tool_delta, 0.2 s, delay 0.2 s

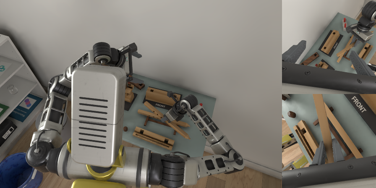R 114 916 517, -42 90 13, 66 20 73, 17. L -15 626 600, 62 72 32, 6 36 -93, 110. Base. Camera 1006, -1 80 59, 100 1 0

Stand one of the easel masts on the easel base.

R500516478506507534483 B500500500
